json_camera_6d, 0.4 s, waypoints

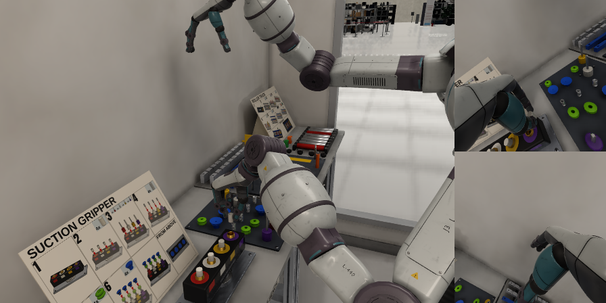R -67 -358 1176, 4 93 36, -91 -12 40, 119, tips 21 -14 152, 30 130 154, 6 130 155. L 10 185 1019, 4 93 36, 90 13 -42, 1, tips 21 -43 153, 24 -74 155, 9 -55 81. Base. Camera 670, -4 -93 -36
{"right": {"position": [-0.067, -0.358, 1.176], "rotation": [-0.415, 0.346, -0.841, -0.909, -0.119, 0.400], "gripper": 0.119, "thumb": [0.021, -0.014, 0.152], "index": [0.030, 0.130, 0.154], "middle": [0.006, 0.130, 0.155]}, "left": {"position": [0.010, 0.185, 1.019], "rotation": [0.438, -0.339, 0.832, 0.898, 0.127, -0.421], "gripper": 0.001, "thumb": [0.021, -0.043, 0.153], "index": [0.024, -0.074, 0.155], "middle": [0.009, -0.055, 0.081]}, "base": [0.000, 0.000, 0.000]}

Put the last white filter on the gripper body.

{"right": {"position": [-0.067, -0.358, 1.176], "rotation": [-0.416, 0.346, -0.841, -0.909, -0.119, 0.400], "gripper": 0.119, "thumb": [0.021, -0.014, 0.152], "index": [0.030, 0.130, 0.154], "middle": [0.006, 0.130, 0.155]}, "left": {"position": [0.009, 0.207, 0.987], "rotation": [0.418, -0.342, 0.841, 0.907, 0.114, -0.405], "gripper": 0.000, "thumb": [0.022, -0.050, 0.150], "index": [0.025, -0.066, 0.152], "middle": [0.009, -0.056, 0.079]}, "base": [0.000, 0.000, 0.000]}
